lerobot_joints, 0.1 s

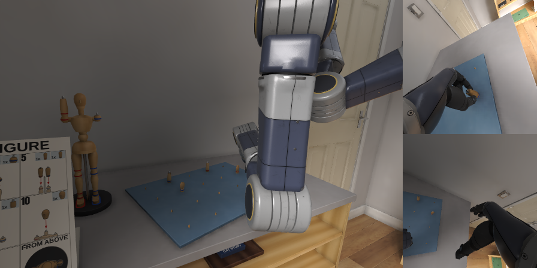R joints -61 67 51 102 -55 -96 -19, 507 -64 369, 0 0 -100, 100 0 0, 96, tips 15 -12 123, 21 106 124, 4 106 125, -13 107 122, -28 104 102. L joints -29 -2 17 98 21 -64 -35, 415 67 46, 0 0 -100, -73 69 -1, 4, tips 15 -34 124, 15 -62 125, 7 -44 64, -10 -42 56, -22 -42 51. Torso joints 733. Base. Camera -250 414 394, 95 -20 -22, -19 -98 4
{"right_j1.pos": -60.7, "right_j2.pos": 67.1, "right_j3.pos": 50.6, "right_j4.pos": 102.3, "right_j5.pos": -55.0, "right_j6.pos": -96.5, "right_j7.pos": -19.5, "right_grip.pos": 100, "right_thumb_x.pos": 14.9, "right_thumb_y.pos": -12.0, "right_thumb_z.pos": 123.1, "right_index_x.pos": 21.1, "right_index_y.pos": 105.6, "right_index_z.pos": 124.2, "right_middle_x.pos": 3.9, "right_middle_y.pos": 106.3, "right_middle_z.pos": 125.3, "right_ring_x.pos": -12.6, "right_ring_y.pos": 106.7, "right_ring_z.pos": 121.6, "right_little_x.pos": -28.2, "right_little_y.pos": 104.3, "right_little_z.pos": 102.2, "left_j1.pos": -29.0, "left_j2.pos": -2.3, "left_j3.pos": 16.8, "left_j4.pos": 97.8, "left_j5.pos": 21.0, "left_j6.pos": -63.8, "left_j7.pos": -34.9, "left_grip.pos": 4, "left_thumb_x.pos": 15.3, "left_thumb_y.pos": -33.9, "left_thumb_z.pos": 124.4, "left_index_x.pos": 15.4, "left_index_y.pos": -61.7, "left_index_z.pos": 124.9, "left_middle_x.pos": 6.9, "left_middle_y.pos": -44.1, "left_middle_z.pos": 63.6, "left_ring_x.pos": -10.3, "left_ring_y.pos": -41.6, "left_ring_z.pos": 56.5, "left_little_x.pos": -21.8, "left_little_y.pos": -41.8, "left_little_z.pos": 51.0, "t1.pos": 733.3, "forward.pos": 0.0, "left.pos": 0.0, "turn_left.pos": 0.0}

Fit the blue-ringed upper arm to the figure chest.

{"right_j1.pos": -60.7, "right_j2.pos": 67.1, "right_j3.pos": 50.6, "right_j4.pos": 102.3, "right_j5.pos": -55.0, "right_j6.pos": -96.5, "right_j7.pos": -19.5, "right_grip.pos": 100, "right_thumb_x.pos": 14.9, "right_thumb_y.pos": -12.0, "right_thumb_z.pos": 123.1, "right_index_x.pos": 21.1, "right_index_y.pos": 105.6, "right_index_z.pos": 124.3, "right_middle_x.pos": 3.9, "right_middle_y.pos": 106.3, "right_middle_z.pos": 125.3, "right_ring_x.pos": -12.6, "right_ring_y.pos": 106.7, "right_ring_z.pos": 121.6, "right_little_x.pos": -28.2, "right_little_y.pos": 104.3, "right_little_z.pos": 102.2, "left_j1.pos": -29.0, "left_j2.pos": -2.1, "left_j3.pos": 16.8, "left_j4.pos": 98.3, "left_j5.pos": 20.9, "left_j6.pos": -64.5, "left_j7.pos": -34.7, "left_grip.pos": 0, "left_thumb_x.pos": 15.9, "left_thumb_y.pos": -44.0, "left_thumb_z.pos": 121.8, "left_index_x.pos": 16.6, "left_index_y.pos": -51.7, "left_index_z.pos": 122.4, "left_middle_x.pos": 6.9, "left_middle_y.pos": -44.5, "left_middle_z.pos": 63.3, "left_ring_x.pos": -10.4, "left_ring_y.pos": -42.8, "left_ring_z.pos": 55.7, "left_little_x.pos": -21.4, "left_little_y.pos": -41.8, "left_little_z.pos": 50.8, "t1.pos": 733.4, "forward.pos": 0.1, "left.pos": 0.1, "turn_left.pos": 0.0}
